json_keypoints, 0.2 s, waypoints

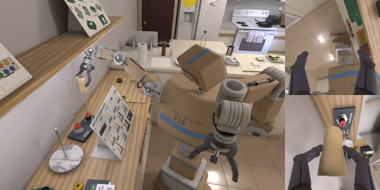R 164 -770 290, 52 6 -85, -12 99 0, 46, tips 0 -31 146, 0 32 146. L 378 157 374, 0 0 -100, 0 -100 0, 126, tips 0 75 146, 0 -74 147. Base. Camera 800 150 902, -69 -45 -56, -55 83 1
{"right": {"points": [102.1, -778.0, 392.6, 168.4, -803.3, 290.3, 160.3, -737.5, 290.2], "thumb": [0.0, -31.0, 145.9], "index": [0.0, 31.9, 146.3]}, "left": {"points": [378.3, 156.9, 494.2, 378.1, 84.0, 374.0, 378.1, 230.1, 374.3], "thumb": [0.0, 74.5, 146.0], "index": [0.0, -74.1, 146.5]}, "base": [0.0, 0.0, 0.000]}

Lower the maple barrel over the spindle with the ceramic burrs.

{"right": {"points": [198.2, -746.3, 392.4, 266.2, -738.2, 290.5, 241.2, -692.8, 290.6], "thumb": [0.0, -8.4, 139.0], "index": [0.0, -1.7, 134.5]}, "left": {"points": [378.1, 157.2, 494.2, 378.0, 84.2, 374.2, 377.9, 230.3, 374.2]}, "base": [0.4, 0.2, 0.001]}
